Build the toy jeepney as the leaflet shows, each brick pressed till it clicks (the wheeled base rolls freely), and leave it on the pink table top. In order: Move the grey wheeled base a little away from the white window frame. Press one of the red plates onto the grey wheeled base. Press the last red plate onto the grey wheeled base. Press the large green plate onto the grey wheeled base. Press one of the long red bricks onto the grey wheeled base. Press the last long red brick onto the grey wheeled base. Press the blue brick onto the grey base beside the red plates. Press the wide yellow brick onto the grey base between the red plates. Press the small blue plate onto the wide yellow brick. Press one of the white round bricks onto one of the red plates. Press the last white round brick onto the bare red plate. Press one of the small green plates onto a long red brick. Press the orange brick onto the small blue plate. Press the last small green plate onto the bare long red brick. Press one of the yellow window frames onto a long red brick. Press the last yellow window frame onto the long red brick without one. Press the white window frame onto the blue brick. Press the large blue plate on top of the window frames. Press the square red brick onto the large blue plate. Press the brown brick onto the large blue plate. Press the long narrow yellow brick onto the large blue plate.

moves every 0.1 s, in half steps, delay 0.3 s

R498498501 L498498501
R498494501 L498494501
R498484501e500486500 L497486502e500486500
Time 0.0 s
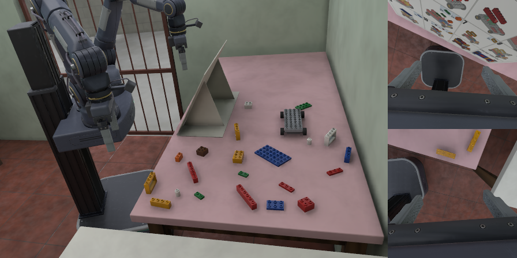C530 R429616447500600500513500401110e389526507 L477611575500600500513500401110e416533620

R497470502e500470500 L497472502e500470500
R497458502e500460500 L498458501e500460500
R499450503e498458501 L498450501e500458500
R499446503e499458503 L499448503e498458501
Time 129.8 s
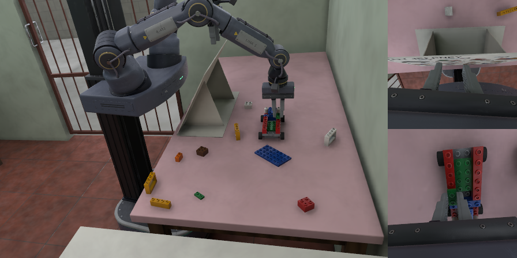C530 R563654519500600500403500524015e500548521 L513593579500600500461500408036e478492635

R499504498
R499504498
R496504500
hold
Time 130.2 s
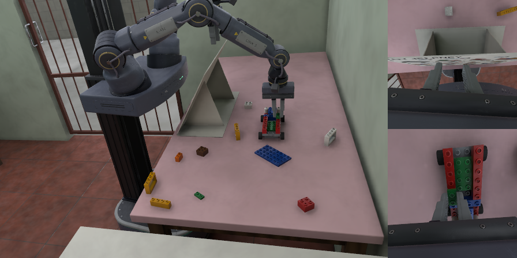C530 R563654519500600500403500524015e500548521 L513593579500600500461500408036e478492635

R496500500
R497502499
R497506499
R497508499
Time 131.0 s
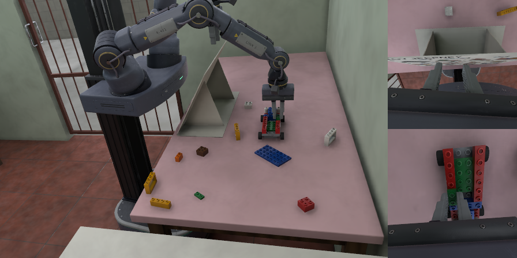C530 R563656519500600500403500524015e501549521 L513593579500600500461500408036e478492635

hold
hold
hold
R497504499
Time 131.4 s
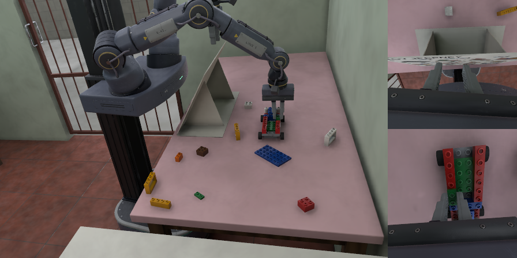C530 R563656519500600500403500524015e501549521 L513593579500600500461500408036e478492635

R497500499501500502510
R497498499501500502509
hold
hold
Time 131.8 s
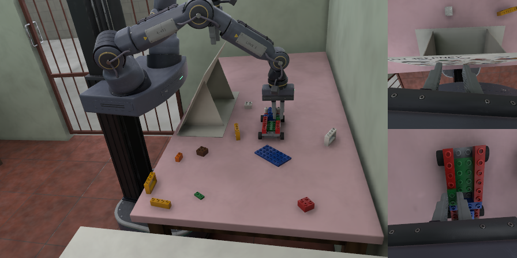C530 R563656519499600500403499524015e501550521 L513593579500600500461500408036e478492635

hold
hold
hold
R497486499499500498500
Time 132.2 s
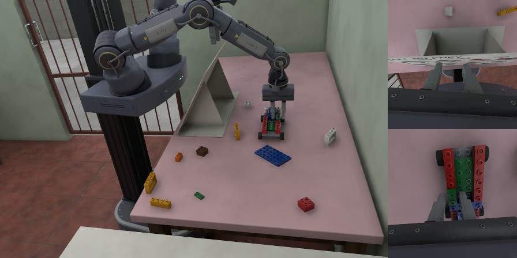C530 R563656519499600500403499524024e501550521 L513593579500600500461500408036e478492635

R493474495 L498498497
R478470478499494498500 L497496486500504500500
R458478457500486500514 L497498467500510500500
R438486434500478500500 L499508434500518500500
R422494418500472500500 L499520404500526500500
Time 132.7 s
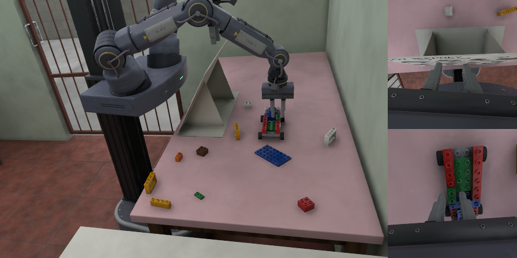C530 R562652518500600500403500523024e499544520 L513592578500600500461500408036e478492634

R413502411501470502500 L498532386500530500500
R411506410501470502500 L498538377499532498500
R414508413500470500500 L500540378497532499500
R413508411500470500500 L499542376498534501500
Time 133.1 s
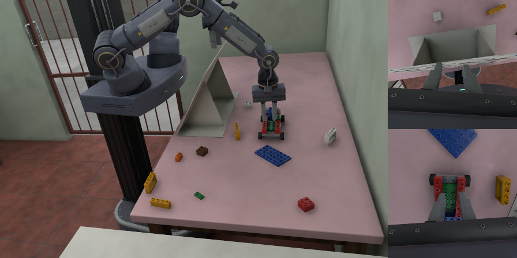C530 R545650500500600500400500502035e492534507 L513597559500600500444500417036e487493617

R415508415500470500500 L500542381500534500500
R415506415498470501500 L498542382499534498500
R414506413498470501500 L491546381497536499500
R415508415500472500500 L482550386497540499500
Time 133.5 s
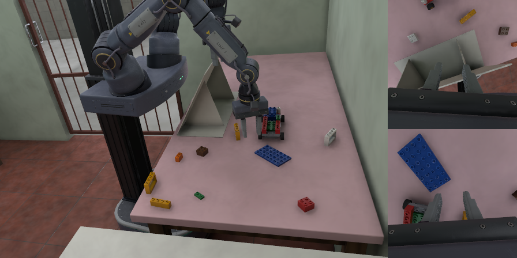C530 R529652483500600500402500482038e483529491 L513605535499600501427500431036e496502593

R412510412500472500500 L467556392497544499500
R415508415500470500500 L452560406497546499500
R416508416498470501500e433512434 L435562424497550499500
R415512415498470501500 L418566440497554499500
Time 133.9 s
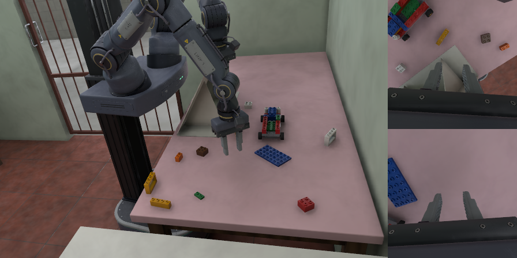C530 R510654463501600500408501460038e470528476 L511616509500600501410500455036e499516571

R421516421501472502500 L405568457499554498500
R435516433500478500500 L399568472499550498500
R454518455498484501500 L398572482498550501500
R473516476498490501500 L400578485498548501500
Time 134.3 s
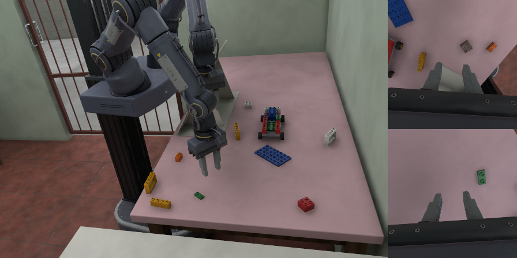C530 R490658442500600500421500439038e455531462 L492632492500600501400500497036e494529556

R491510492 L415582488498540501500
L433582492498530501500
L461564497499518498500
L484540500499508498500
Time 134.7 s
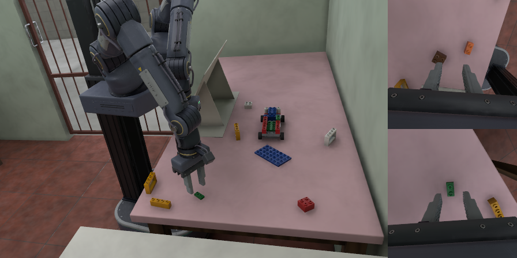C530 R483661435500600500426500432038e451535458 L471650488500600500405500532036e486540546

L494520501498502501500
hold
hold
hold
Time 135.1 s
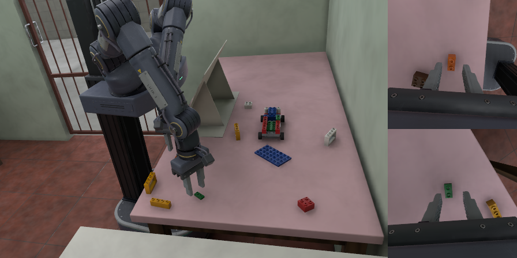C530 R483661435500600500426500432038e451535458 L466660487500600500408500540036e482548542

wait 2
R500498504 L502496503
hold
R500496504 L499498503
hold
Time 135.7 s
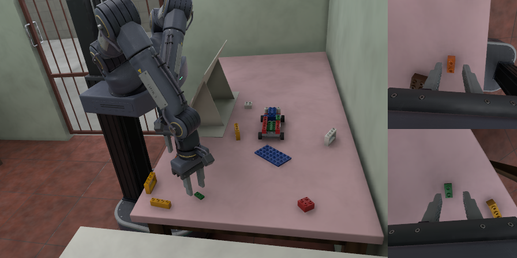C530 R483661435500600500426500432038e451535458 L466660487500600500408500540036e482547542

hold
L502504503500498500500
L504512507
L503520505500498500500
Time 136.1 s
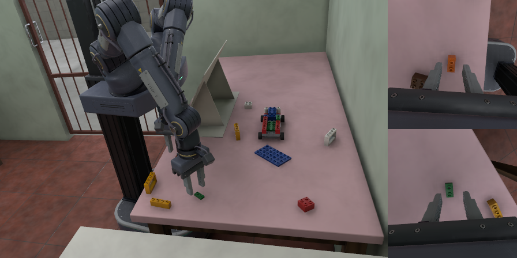C530 R483661435500600500426500432038e451534458 L466660487500600500408500540036e482547542

L502526503
L499522503
L499516503
hold
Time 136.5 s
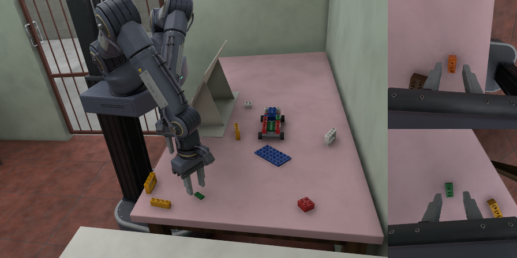C530 R483661435500600500426500432038e451534458 L467664488500600500408500539036e482550541

hold
L499498503500500500464
hold
hold
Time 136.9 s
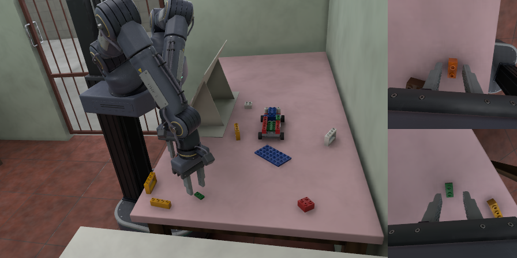C530 R483661435500600500426500432038e451534458 L467667488500600500408500538036e482552541

hold
hold
hold
hold
hold
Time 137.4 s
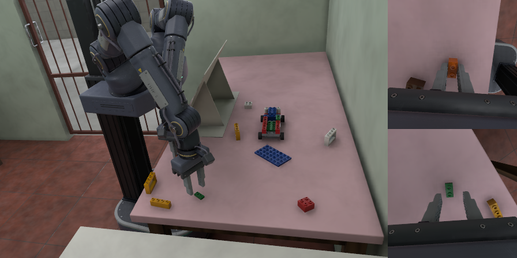C530 R483661435500600500426500432038e451534458 L467667488500600500408500538015e482552541

L501484502
L505466502499498498500
L527450503500488500500
L553442505500478500500
L584450503500468500500
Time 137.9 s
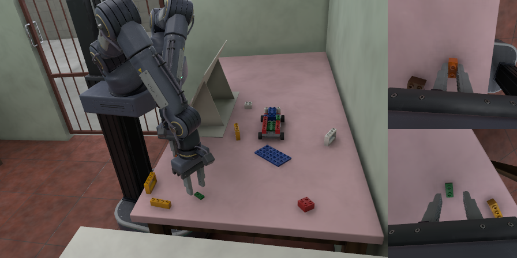C530 R483661435500600500426500432038e451534458 L468662488500600500407500537014e483549542

L608462504500460500500
L619474504500454500500
L623484507500452500500
L627488509500452500500
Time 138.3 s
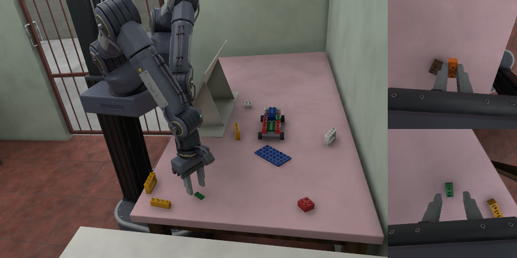C530 R483661435500600500426500432038e451534458 L485653488500600500401500515014e491543547

L623490515499450498500
L621490528499446498500
L615490541500446500500
L609490558500444500500
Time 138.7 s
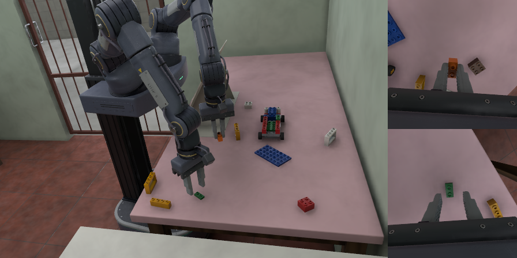C530 R483661435500600500426500432038e451534458 L516650491500600500404500473014e502545552

L600488572499444498500
L587488584499444498500
L580488597500442500500e541472557
L570492603500446500500
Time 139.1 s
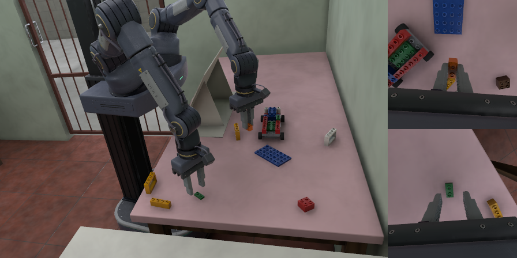C530 R483661435500600500426500432038e451534458 L537648501500600500420500440014e512543561

L565494608502446499500
L558498603502450499500
L550502589500456500500
L534510561500470500500
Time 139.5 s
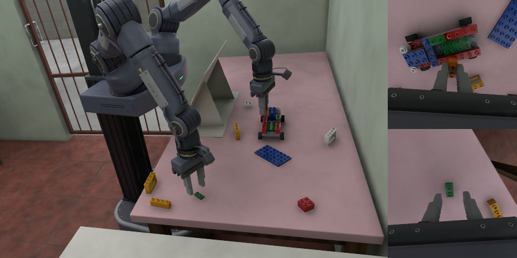C530 R483661435500600500426500432038e451534458 L553647524500600500453500412014e520536573

L520512535500484500500
L507508517500492500500
hold
hold
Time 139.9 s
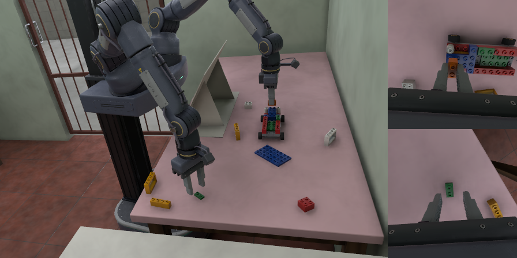C530 R483661435500600500426500432038e451534458 L562649538500600500476500403014e524535580

hold
L497500499500502500500
L497504499
L497506499500502500500
L498508501
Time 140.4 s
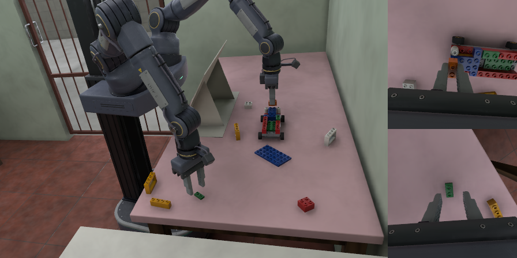C530 R483661435500600500426500432038e451534458 L562649538500600500476500403014e524535580

L499508503
L499506503
hold
L497502502
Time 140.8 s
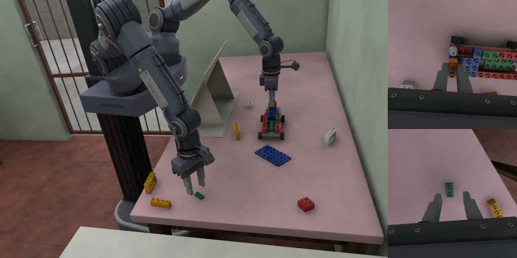C530 R483661435500600500426500432038e451534458 L561651538500600500475500403014e524537579

hold
L497504504
L497508504
L497512504499500503500
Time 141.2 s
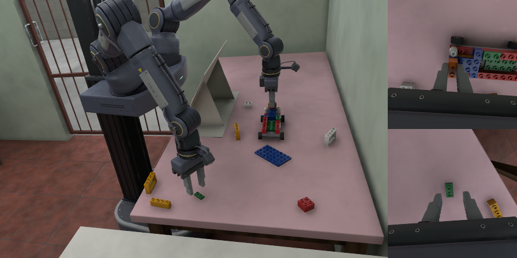C530 R483661435500600500426500432038e451534458 L561651538500600500476500403014e524537579

hold
L497508504
hold
hold
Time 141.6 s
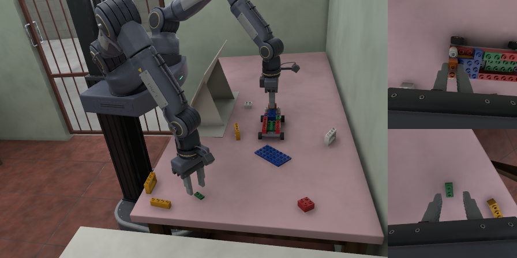C530 R483661435500600500426500432038e451534458 L561652538500600500475500403014e525538579

hold
hold
R503502505 L497504504
R507510505500502500500 L499500503
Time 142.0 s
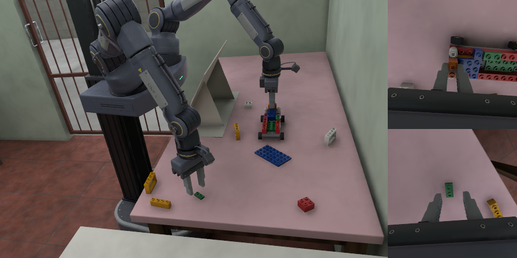C530 R483661435500600500426500432038e451534458 L561652537500600500475500403014e525538579

R507522505 L499498503
R503530505 L499498503500500500500
R499526503
R498516501
R499506503
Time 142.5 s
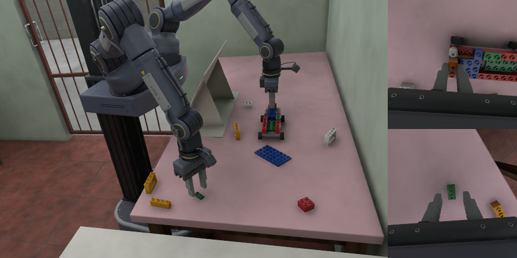C530 R485665436500600500426500433038e454538457 L561652537499600500475500403014e525538579

R499500503
hold
R498498501500500500462 L498498501500500500510
L498498501500500500509
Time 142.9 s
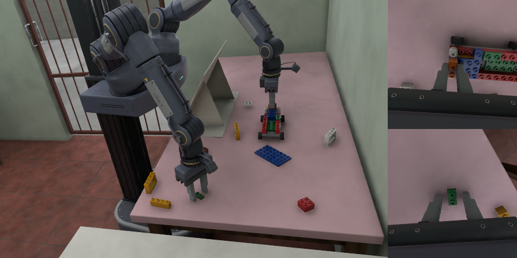C530 R485668436500600500426500433038e454540457 L561652538500600500475500403014e525538579

hold
hold
hold
hold
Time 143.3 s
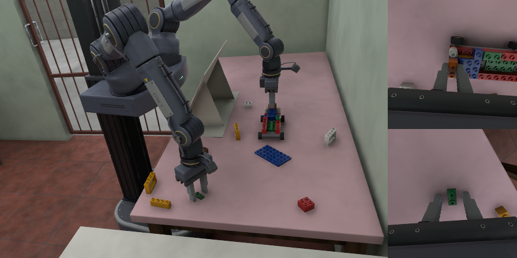C530 R485669436500600500426500433017e454540457 L561652537500600500475500403023e524538579

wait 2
R502482503 L499482503
R505464509500502500500 L496464505
R517448527500508500500 L473442513
R535442549500516500500 L445430524499500498514
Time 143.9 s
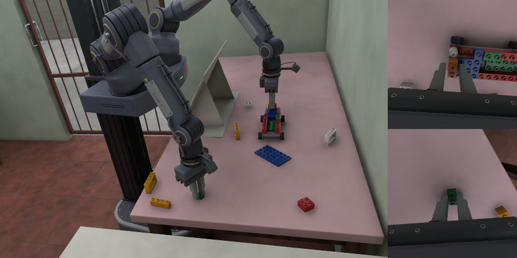C530 R485668436500600500426500433015e454539457 L561652537499600500475500403023e524537579

R556448574500524500500 L423424534
R571462593500530500500 L406422541
R577476601500532500500 L398422543
R578484603500532500500 L398426543
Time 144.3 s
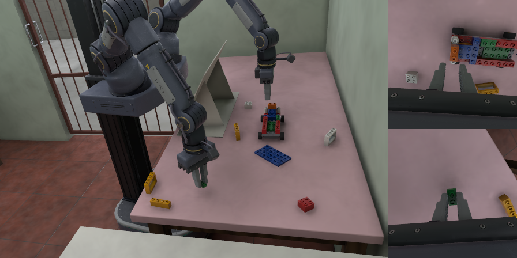C530 R492656446500600500418500442015e458529465 L551637542501600499475500403033e516521585

R578488603500532500500 L403432543
R576490602500532500500 L414440539
R580490606500534500500e556504574 L433454528
R579490604499534498500 L460472518
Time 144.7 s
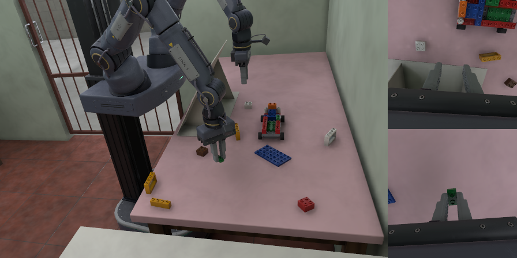C530 R510652468500600500407500464015e473525481 L529621551501600499476499403037e501503595

R579492600501534497500 L482488508
R580492602502534499500
R578494603500532500500
R577494604500532500500
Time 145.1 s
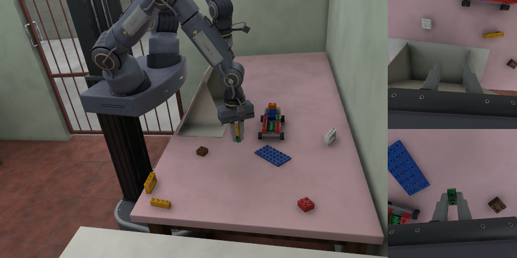C530 R525651488500600500401500486015e484527498 L520614555501600499475500403037e494498602

R573498597501530497500
R562504582501528497500
R543510556500520500500
R526514534500510500500
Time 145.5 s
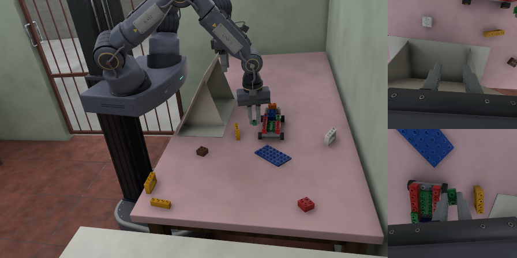C530 R543650511500600500401500511015e493532517 L519614555500600500475500403037e494498602

R511510515
hold
hold
R497498499500502500500
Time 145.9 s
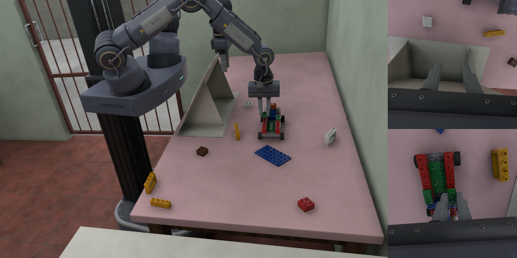C530 R551652522500600500403500523015e496538524 L520614555500600500475500403037e494498602

hold
hold
L497500499
hold
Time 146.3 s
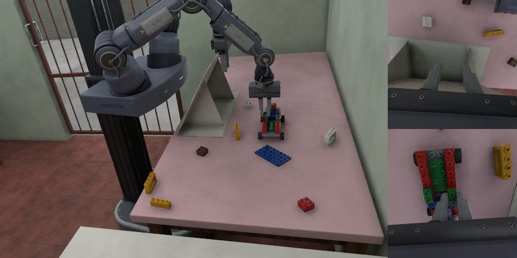C530 R551652522500600500403500524015e496538524 L519614555500600500475500403037e494498602

L497498499
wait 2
R498498501
R499500503
R499504503
R498508501
R499508498
